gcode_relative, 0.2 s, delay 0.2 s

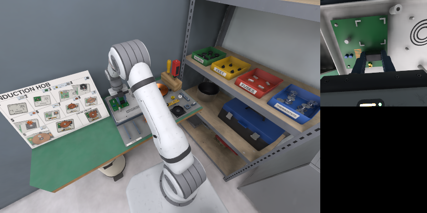R 643 112 34, -1 0 -100, 14 -99 0, 33. Base. Camera -5 118 648, 60 -27 -75, -41 -91 0

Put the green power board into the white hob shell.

G91 G1 X0.6 Y-0.2 Z0.6 A0.0 B0.0 C0.0 S48.1
